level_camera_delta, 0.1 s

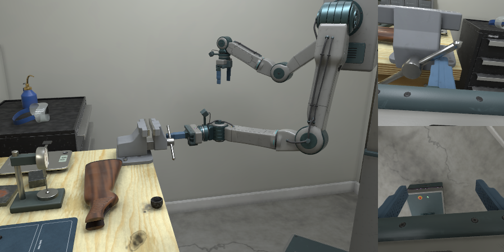R 198 327 1925, 0 100 0, 54 0 84, 110. L -79 435 1259, -97 2 -23, -23 0 97, 0. Camera 490, 0 30 95, 100 0 0

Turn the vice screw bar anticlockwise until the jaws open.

R503499501500500500500 L512458454499501502501
